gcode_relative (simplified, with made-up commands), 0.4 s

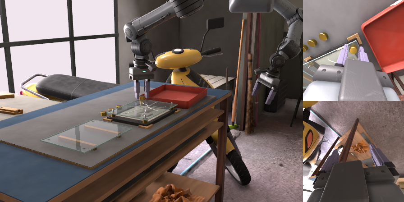R -67 -121 832, 30 0 -95, -73 65 -23, 94. L 390 399 922, 0 0 -100, -72 -69 0, 32. Base. Camera -167 1670 1260, 36 -90 -25, -93 -37 0

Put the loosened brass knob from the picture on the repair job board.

T2 G91 G1 X0.0 Y0.0 Z0.0 A0.0 B0.0 C0.0 S0.3
